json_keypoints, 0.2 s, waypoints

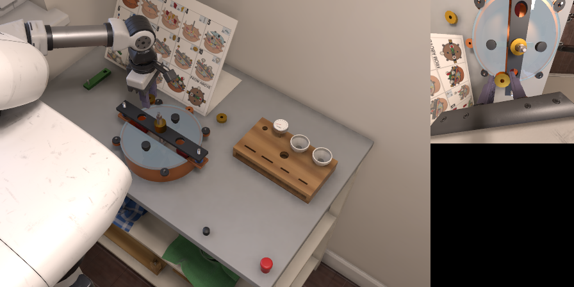R 632 176 969, 1 0 -100, -97 -25 -1, 30. Base. Camera 10 -496 1949, 49 36 -80, 59 -80 1
{"arm": {"points": [631.2, 176.0, 1089.1, 656.6, 182.1, 969.3, 607.8, 169.4, 969.0]}, "base": [0.0, 0.0, 0.000]}

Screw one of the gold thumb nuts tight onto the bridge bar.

{"arm": {"points": [612.6, 223.5, 1091.5, 621.2, 229.1, 971.5, 604.6, 218.0, 971.4]}}
